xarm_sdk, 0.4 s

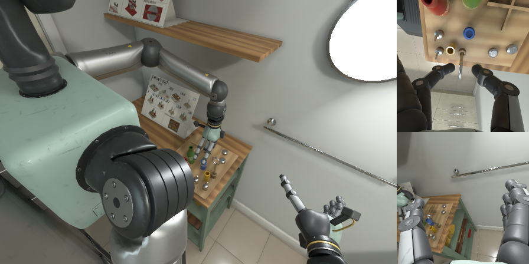R 409 -464 392, 91 35 -21, 30 -92 -25, 126, tips 0 -75 145, 23 74 147, 0 74 147, -23 74 147. L 502 -69 201, -3 0 -100, 99 11 -3, 27, tips 0 24 145, 23 -100 131, 0 -21 146, -23 -103 129. Base. Camera 4 -382 851, 58 45 -68, 64 -76 4
right.set_servo_cartesian([408.8, -464.2, 392.0, -129.6, -70.8, -31.0])
right.set_gripper_position(850)
right.move_thumb(0.0, -75.3, 145.1)
right.move_index(23.0, 73.7, 146.7)
right.move_middle(0.0, 73.7, 146.7)
right.move_ring(-23.0, 73.7, 146.7)
left.set_servo_cartesian([501.9, -68.8, 201.5, -178.3, -0.4, 96.2])
left.set_gripper_position(180)
left.move_thumb(0.0, 23.8, 144.8)
left.move_index(23.0, -100.2, 131.4)
left.move_middle(0.0, -20.6, 146.3)
left.move_ring(-23.0, -102.8, 129.1)
base.move(0.0, 0.0, 0.0)

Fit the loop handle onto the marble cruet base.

right.set_servo_cartesian([408.8, -464.3, 392.0, -129.6, -70.8, -31.0])
right.move_index(23.0, 73.6, 146.8)
right.move_middle(0.0, 73.6, 146.8)
right.move_ring(-23.0, 73.6, 146.8)
left.set_servo_cartesian([504.9, -113.0, 199.0, -178.3, -0.5, 94.6])
left.set_gripper_position(176)
left.move_thumb(0.0, 22.9, 144.6)
left.move_index(23.0, -104.1, 128.4)
left.move_middle(0.0, -21.3, 146.4)
left.move_ring(-23.0, -102.8, 129.3)
